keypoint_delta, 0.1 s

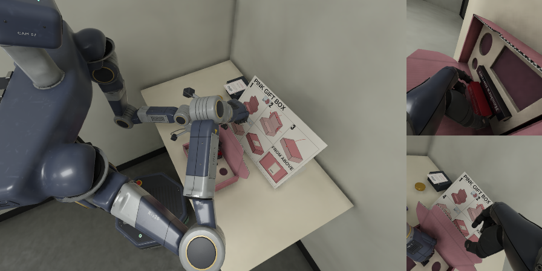R 86 596 423, 6 100 6, 69 -8 72, 17, tips 15 25 125, 15 69 125, 6 44 74, -10 41 66, -22 39 59. L 49 869 463, 47 85 23, -44 0 90, 53, tips 15 0 125, 15 -90 125, 6 -45 63, -11 -43 56, -22 -42 51. Base. Camera 1779, -1 85 53, 100 1 0

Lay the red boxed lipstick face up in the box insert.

R500500500503499503497500497t500499500i500499500m500500500r500500500l500500500 L498507502507501484493500511t500489501i500511500m500500500r500501500l501500500
